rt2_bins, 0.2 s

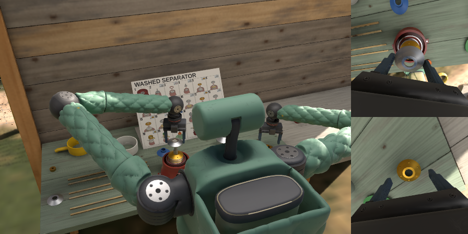R 612 -568 53, 0 0 -100, -42 -91 0, 97. L 612 1 206, 0 1 -100, -38 -92 -1, 77. Base. Camera -657 407 1199, 80 -26 -54, -32 -95 -2

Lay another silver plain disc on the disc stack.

0 128 128 128 128 128 128 31 127 127 118 128 128 128 102 128 128 128
